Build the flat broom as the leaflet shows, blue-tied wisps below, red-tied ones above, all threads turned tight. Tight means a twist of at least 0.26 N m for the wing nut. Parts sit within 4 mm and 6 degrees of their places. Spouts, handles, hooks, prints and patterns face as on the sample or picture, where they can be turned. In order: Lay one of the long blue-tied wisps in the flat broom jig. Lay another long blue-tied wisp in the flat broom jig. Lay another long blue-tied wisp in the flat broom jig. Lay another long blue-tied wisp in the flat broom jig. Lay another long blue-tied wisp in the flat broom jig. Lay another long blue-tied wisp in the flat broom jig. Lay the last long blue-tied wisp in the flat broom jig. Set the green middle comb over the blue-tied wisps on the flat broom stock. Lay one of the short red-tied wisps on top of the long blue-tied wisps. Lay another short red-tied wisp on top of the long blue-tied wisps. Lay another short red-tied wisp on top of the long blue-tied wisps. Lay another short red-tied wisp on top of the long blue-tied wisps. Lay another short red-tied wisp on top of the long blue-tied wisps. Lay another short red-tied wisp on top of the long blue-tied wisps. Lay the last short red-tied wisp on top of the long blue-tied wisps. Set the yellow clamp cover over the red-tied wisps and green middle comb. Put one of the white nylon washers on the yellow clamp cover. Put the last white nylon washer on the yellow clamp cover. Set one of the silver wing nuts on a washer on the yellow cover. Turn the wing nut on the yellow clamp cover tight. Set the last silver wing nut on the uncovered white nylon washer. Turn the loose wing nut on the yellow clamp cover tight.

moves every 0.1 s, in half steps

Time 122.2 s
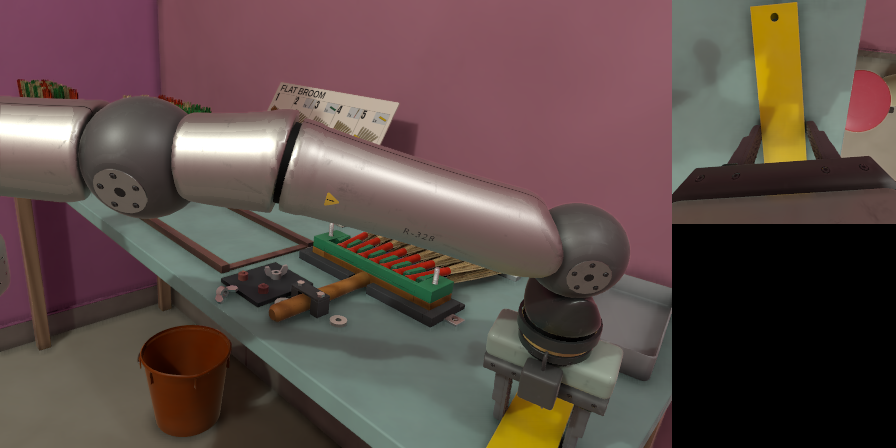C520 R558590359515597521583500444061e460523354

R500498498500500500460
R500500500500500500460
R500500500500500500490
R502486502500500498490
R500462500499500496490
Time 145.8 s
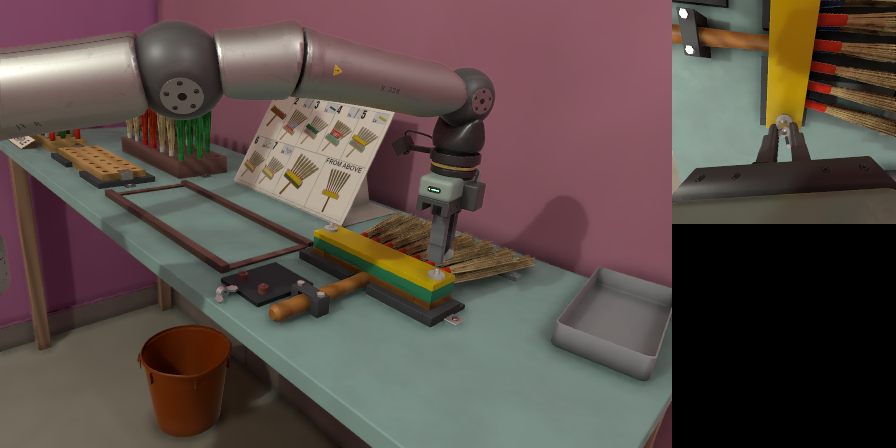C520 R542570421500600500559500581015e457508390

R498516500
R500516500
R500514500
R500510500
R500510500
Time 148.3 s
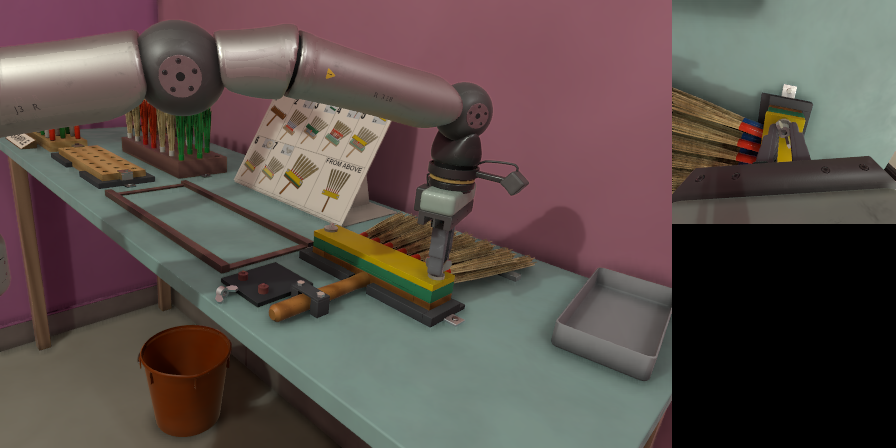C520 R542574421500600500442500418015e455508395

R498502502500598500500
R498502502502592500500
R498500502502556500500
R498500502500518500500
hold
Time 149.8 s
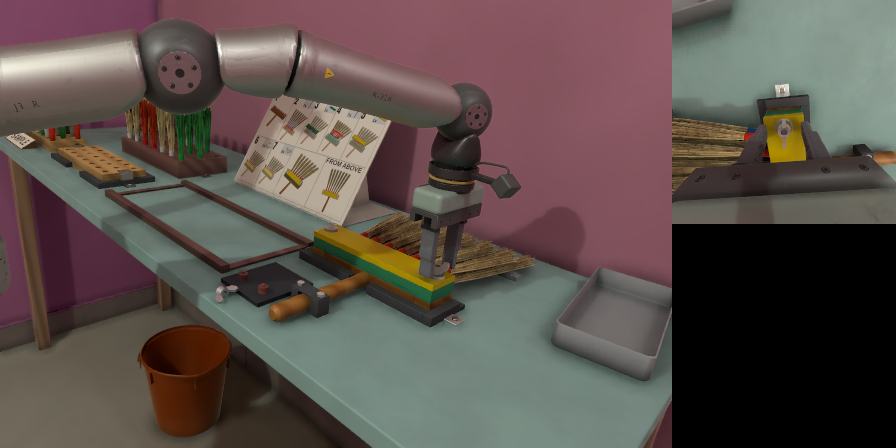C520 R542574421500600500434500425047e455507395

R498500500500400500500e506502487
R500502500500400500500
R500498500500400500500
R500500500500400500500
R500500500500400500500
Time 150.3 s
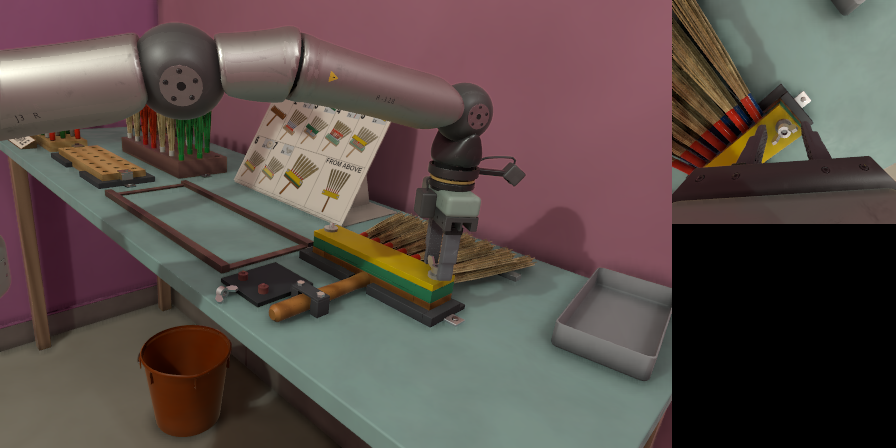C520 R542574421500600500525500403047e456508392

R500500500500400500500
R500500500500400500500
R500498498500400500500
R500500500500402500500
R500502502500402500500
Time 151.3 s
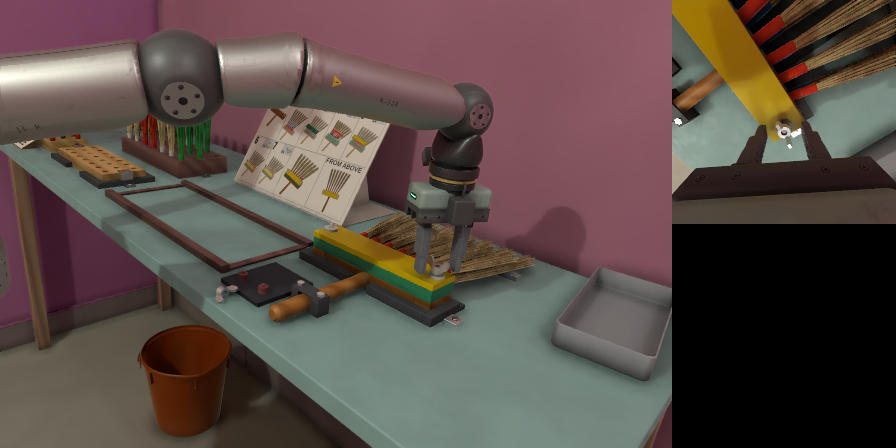C520 R541574421500600500596500528047e457510391

R500498500500500498460
R500500500500500498460
R500500500500500500469
hold
R500500500500508500500
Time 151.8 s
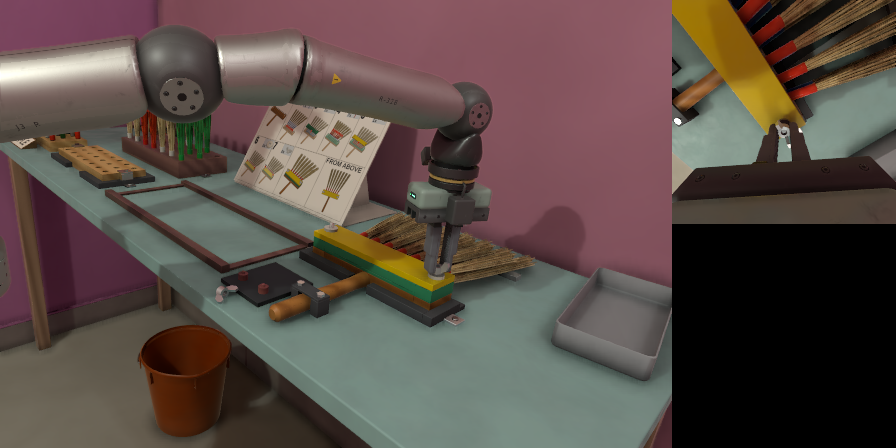C520 R542574421500600500596500528015e457509390

R500500500500544500500
R500502500500582500500
R500502498500598500500
R500502498500602500500
R498502500500602500500
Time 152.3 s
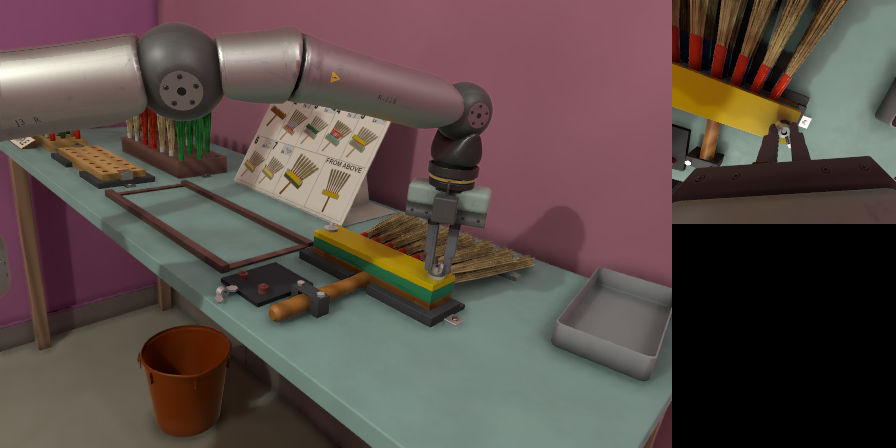C520 R542574421500600500591500458015e456508392

R498502500500602500500
R498502500500602500500
R498502500500602500500
R498502500500602500500
R498502500500602500500
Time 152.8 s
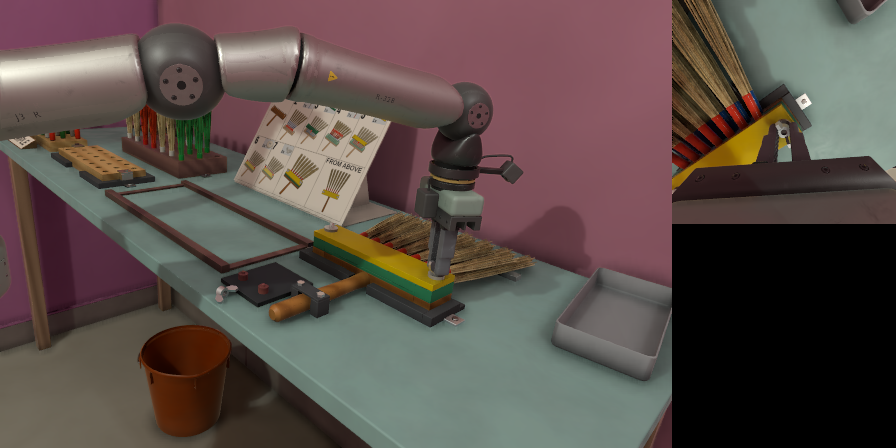C520 R542574421500600500515500401015e456508394

R498502500500602500500
R498502500500602500500
R498502500500600500500
R498500500500600500500
R498500500500602500500
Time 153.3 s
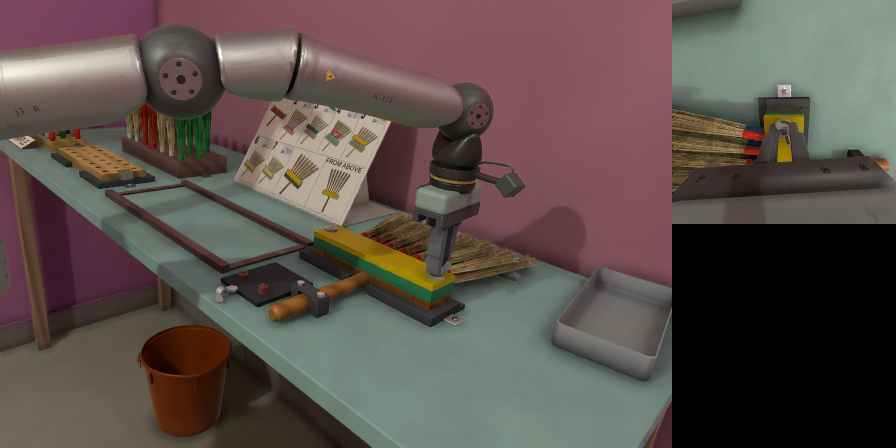C520 R542574421500600500426500432015e455508395

R498500502500596500500
R498500502500558500500
R498500502500518500500
hold
R498500502500500500500
hold
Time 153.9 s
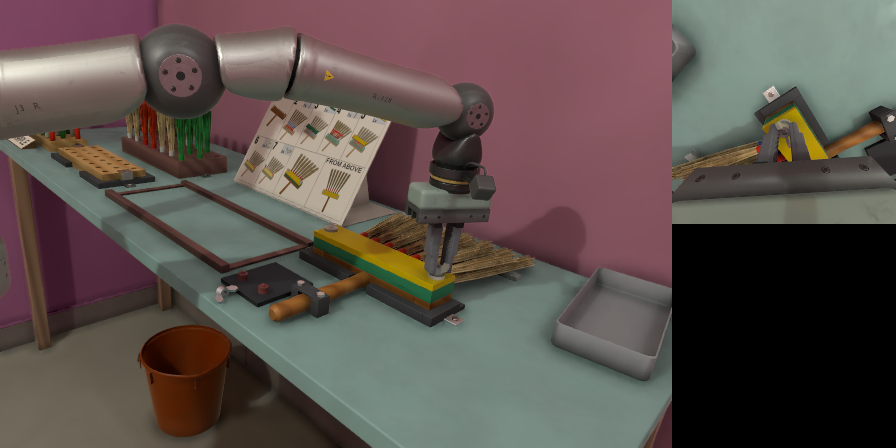C520 R542574421500600500404500472015e455508396

R498500502500498500533
hold
R500500500
hold
R502500498500494500500
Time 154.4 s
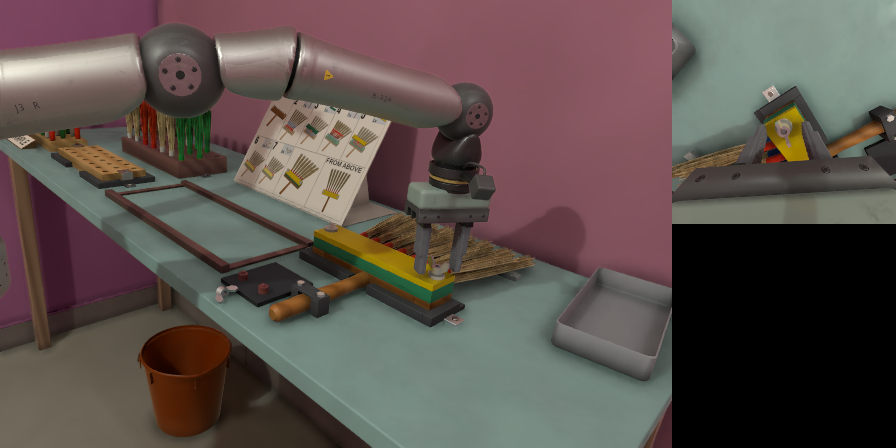C520 R541574421500600500404500472048e455508396

R500500500500458500500
R500502500500418500500
R500500500500400500500
R500500500500398500500e504496485
R500500500500398500500
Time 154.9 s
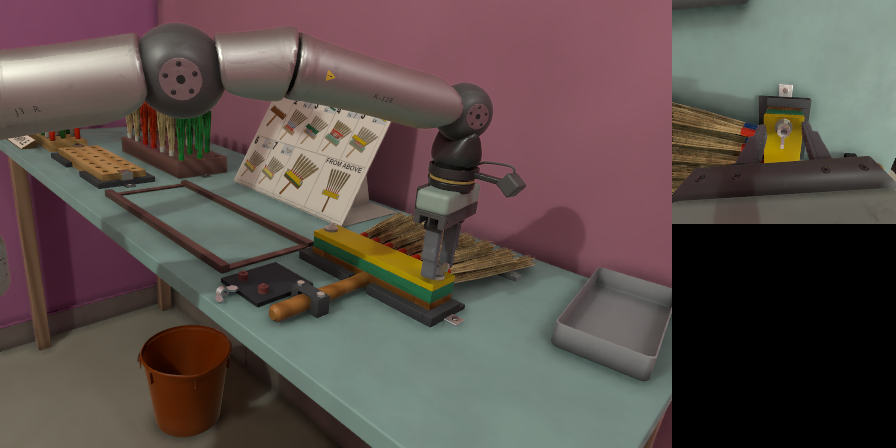C520 R541574421500600500447500415048e456508394

R500500500500400500500
R500502500500398500500
R500500500500398500500
R500500500500398500500
R500500500500398500500
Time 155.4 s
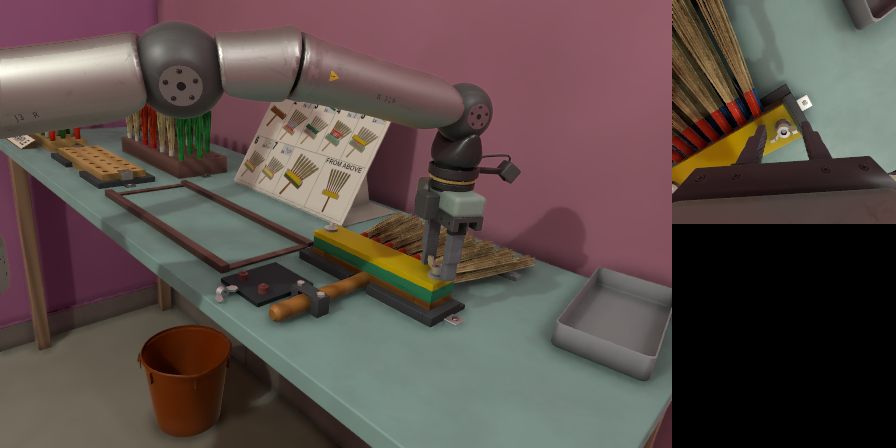C520 R542574421500600500541500409048e456508392

R500500498500400500500
R500500500500400500500
R500500500500398500500
R500500500500398500500
R500500500500398500500
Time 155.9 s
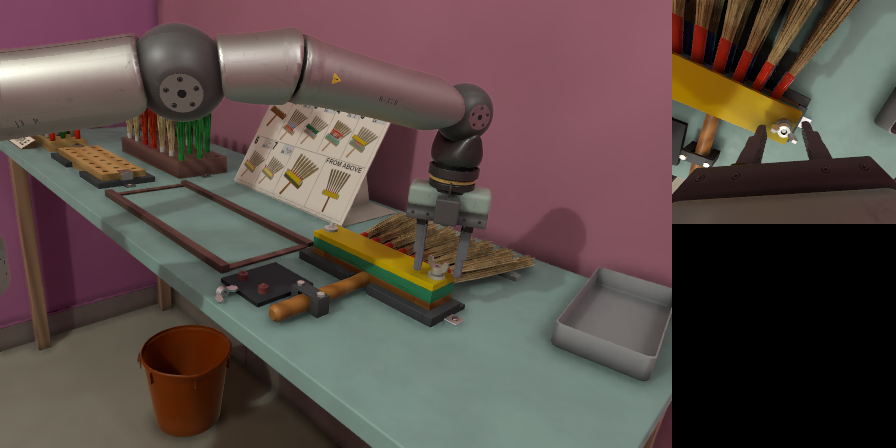C520 R542575421500600500599500483048e457508391

R500500500500406500500
R500500500500442500500
hold
hold
R500498500500500500460
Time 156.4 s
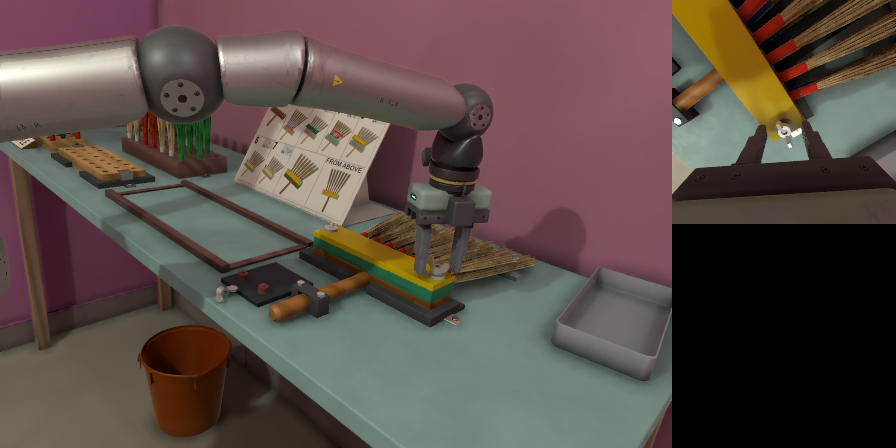C520 R541575421500600500596500528048e457509390

R500498500500500500460
R500500500500500500471
R500500500
R500500500500508500500
R500500500500544500500
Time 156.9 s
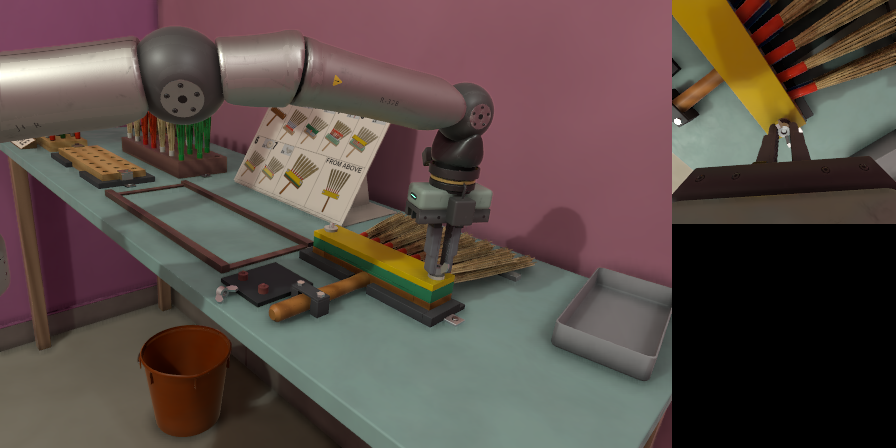C520 R542574421500600500597500526015e457509390

R500500500500582500500
R500500500500598500500
R500500500500602500500
R500500500500602500500
R500500500500602500500
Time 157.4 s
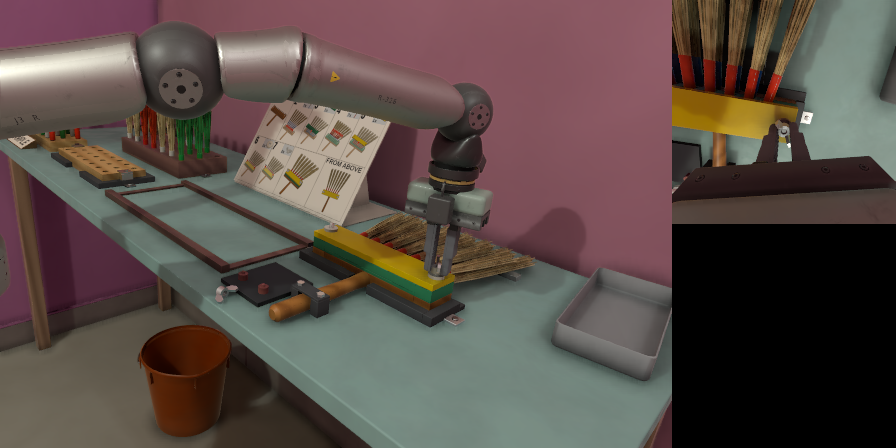C520 R541574421500600500581500441015e456508391

R500500500500602500500
R500500500500602500500
R500500500500602500500
R502500500500602500500
R502500500500600500500
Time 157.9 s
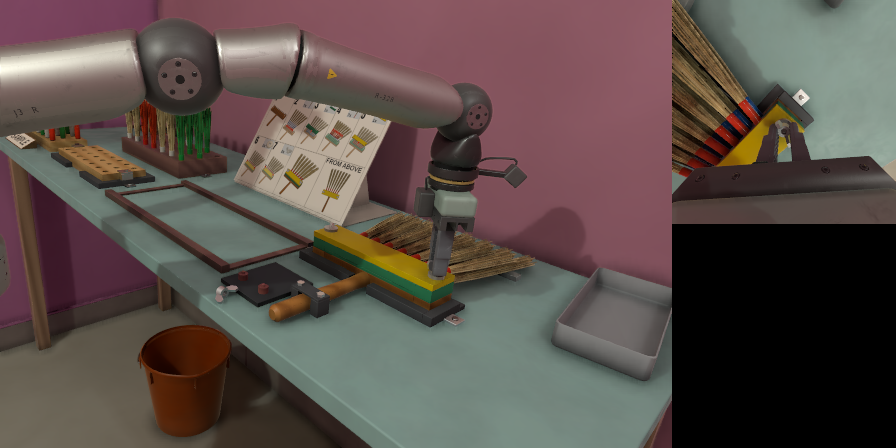C520 R541574421500600500495500400015e456507393

R502500500500600500500
R502500500500602500500
R502500500500602500500
R502500500500602500500
R500500498500594500500
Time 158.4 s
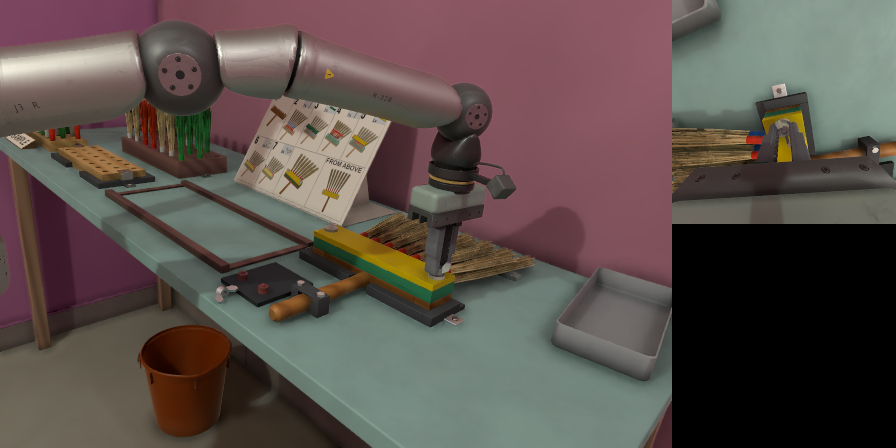C520 R541575421500600500415500448015e455508395

R500500498500558500500
R500500498500520500500
hold
hold
R500500498500500500533
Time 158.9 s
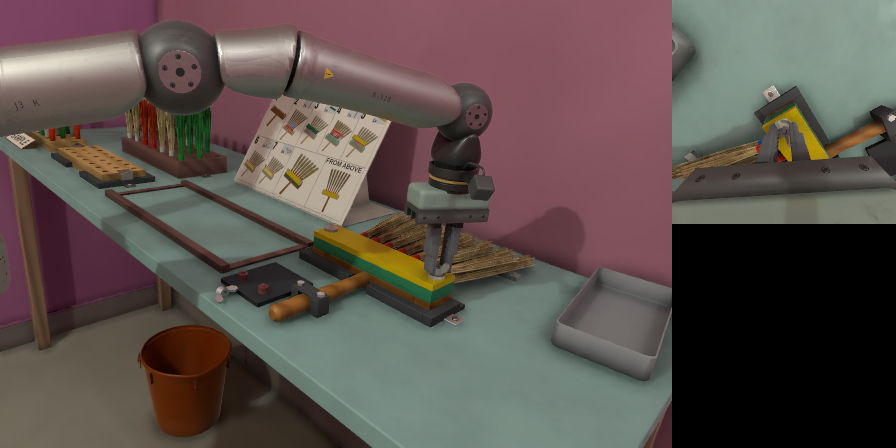C520 R542575421500600500404500472015e455507396

R500500500
hold
hold
R500500500500492500500
R500500500500456500500
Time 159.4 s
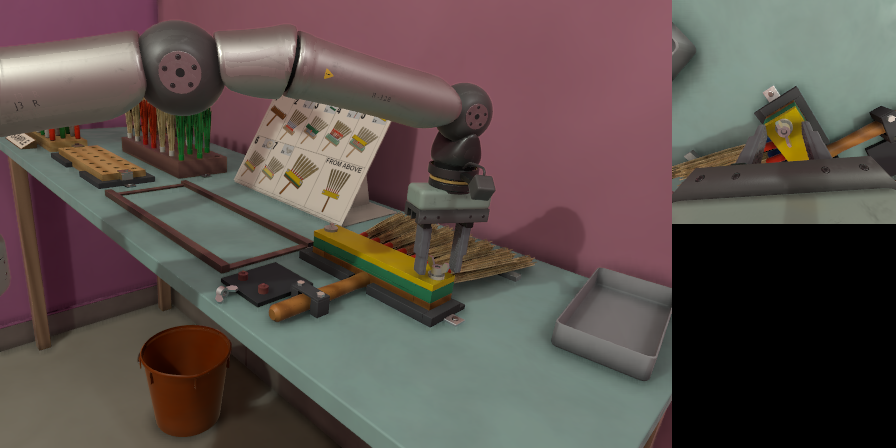C520 R542575421500600500405500470048e455508396

R500500500500418500500
R500500500500402500500
R500500500500398500500
R500500500500398500500
R500500500500398500500
